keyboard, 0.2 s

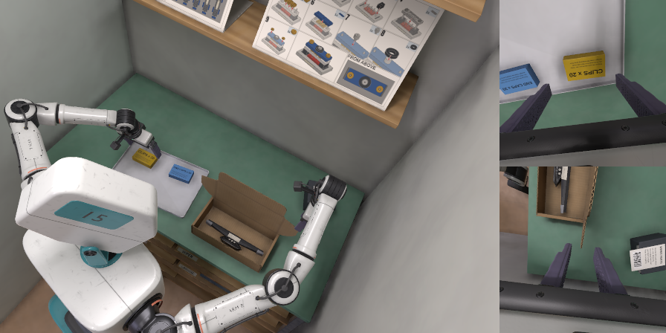R 331 1115 516, -8 100 4, 48 0 88, 41. L -254 1262 867, 11 97 23, -91 0 43, 119. Base. Camera 2179, 12 83 54, 99 -14 0

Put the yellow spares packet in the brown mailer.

L> a1 f5 w1
